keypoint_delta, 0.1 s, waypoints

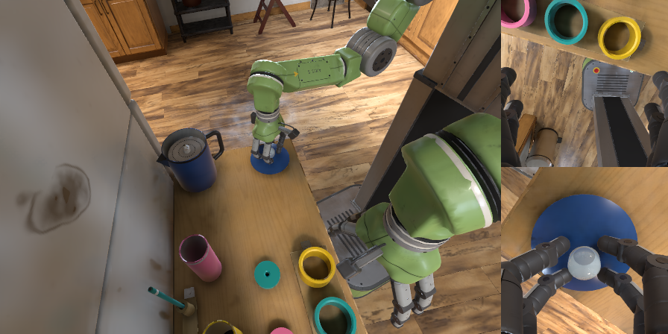R 5 593 498, 0 100 0, -57 0 -82, 26, tips 18 -21 147, 18 21 146, -18 21 147, -18 -21 147. L 154 429 116, 0 100 0, -43 0 90, 126, tips 18 74 147, 18 -74 147, -18 -74 147, -18 74 147. Base. Camera 630, -7 80 60, 100 9 0

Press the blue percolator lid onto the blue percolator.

R500499500497501495504501505t500506500i500496500m500494500r500505500 L500500500501500501501500501 B500500500
